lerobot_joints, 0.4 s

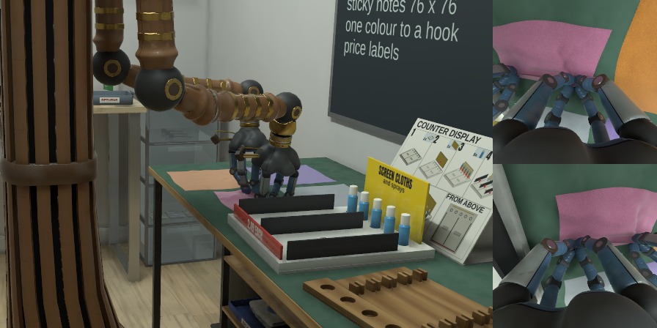R joints -11 -2 -12 87 12 -83 -23, 470 -8 21, -4 21 -98, 71 69 12, 5, tips 0 -11 179, 14 0 180, 0 13 180, -15 1 179. L joints -10 -6 5 91 13 -87 -41, 474 155 22, -4 -21 -98, -71 69 -12, 8, tips 0 11 179, 14 -1 180, 0 -17 180, -16 -1 179. Torso joints 643. Base. Camera -239 -1674 548, 35 91 -23, 94 -35 4
{"right_j1.pos": -11.0, "right_j2.pos": -1.9, "right_j3.pos": -12.0, "right_j4.pos": 87.3, "right_j5.pos": 11.7, "right_j6.pos": -82.7, "right_j7.pos": -23.0, "right_grip.pos": 2, "right_thumb_x.pos": 0.0, "right_thumb_y.pos": -11.2, "right_thumb_z.pos": 179.3, "right_index_x.pos": 14.2, "right_index_y.pos": 0.1, "right_index_z.pos": 180.1, "right_middle_x.pos": 0.0, "right_middle_y.pos": 13.0, "right_middle_z.pos": 179.6, "right_ring_x.pos": -15.2, "right_ring_y.pos": 1.4, "right_ring_z.pos": 179.3, "left_j1.pos": -9.6, "left_j2.pos": -5.8, "left_j3.pos": 5.2, "left_j4.pos": 91.4, "left_j5.pos": 13.0, "left_j6.pos": -87.0, "left_j7.pos": -41.2, "left_grip.pos": 4, "left_thumb_x.pos": 0.0, "left_thumb_y.pos": 11.2, "left_thumb_z.pos": 179.5, "left_index_x.pos": 13.6, "left_index_y.pos": -0.6, "left_index_z.pos": 180.1, "left_middle_x.pos": 0.4, "left_middle_y.pos": -16.7, "left_middle_z.pos": 180.2, "left_ring_x.pos": -15.7, "left_ring_y.pos": -0.7, "left_ring_z.pos": 179.5, "t1.pos": 643.0, "forward.pos": 0.0, "left.pos": 0.0, "turn_left.pos": 0.0}

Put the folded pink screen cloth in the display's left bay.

{"right_j1.pos": -11.0, "right_j2.pos": -1.9, "right_j3.pos": -12.0, "right_j4.pos": 87.1, "right_j5.pos": 11.7, "right_j6.pos": -82.7, "right_j7.pos": -23.0, "right_grip.pos": 0, "right_thumb_x.pos": 0.0, "right_thumb_y.pos": -1.2, "right_thumb_z.pos": 179.7, "right_index_x.pos": 2.7, "right_index_y.pos": -0.5, "right_index_z.pos": 180.1, "right_middle_x.pos": 0.1, "right_middle_y.pos": 2.2, "right_middle_z.pos": 179.6, "right_ring_x.pos": -12.3, "right_ring_y.pos": 0.1, "right_ring_z.pos": 178.4, "left_j1.pos": -9.6, "left_j2.pos": -5.8, "left_j3.pos": 5.2, "left_j4.pos": 91.1, "left_j5.pos": 12.8, "left_j6.pos": -87.0, "left_j7.pos": -41.2, "left_grip.pos": 0, "left_thumb_x.pos": 0.0, "left_thumb_y.pos": 1.8, "left_thumb_z.pos": 179.0, "left_index_x.pos": 3.1, "left_index_y.pos": 0.3, "left_index_z.pos": 180.8, "left_middle_x.pos": 0.4, "left_middle_y.pos": -11.0, "left_middle_z.pos": 178.3, "left_ring_x.pos": -10.3, "left_ring_y.pos": 0.0, "left_ring_z.pos": 178.0, "t1.pos": 642.6, "forward.pos": 0.0, "left.pos": 0.0, "turn_left.pos": 0.0}
